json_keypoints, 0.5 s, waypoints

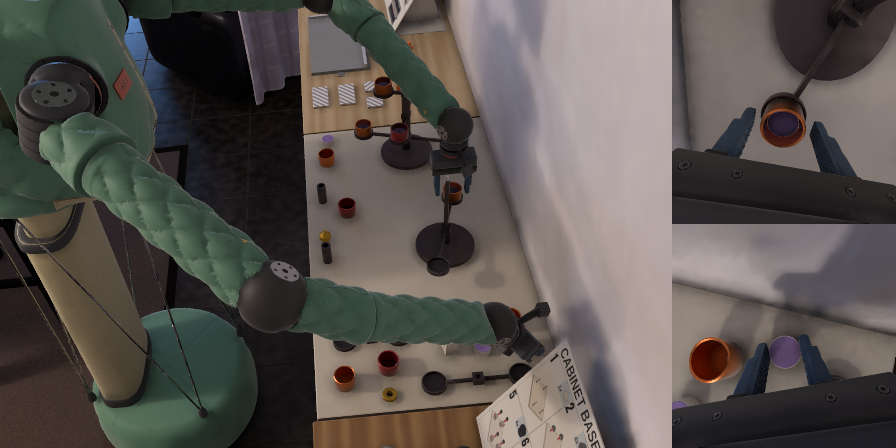R 1011 -449 23, 51 27 -81, 47 -88 0, 36. L 909 4 83, 0 0 -100, -100 0 0, 65. Base. Camera 634 -1354 1397, -2 70 -72, 100 -6 -8
{"right": {"points": [949.4, -481.5, 121.0, 998.1, -424.0, 23.5, 1024.1, -473.0, 23.4]}, "left": {"points": [908.3, 4.7, 202.9, 865.8, 4.4, 82.8, 951.3, 4.4, 82.9]}, "base": [0.0, 0.0, 0.000]}

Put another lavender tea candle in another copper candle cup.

{"right": {"points": [942.4, -474.7, 150.5, 993.1, -421.3, 53.1, 1014.8, -461.4, 53.1]}, "left": {"points": [901.0, -0.6, 236.1, 870.5, -0.2, 116.1, 932.0, -0.2, 116.2]}, "base": [-0.2, -0.4, 0.000]}
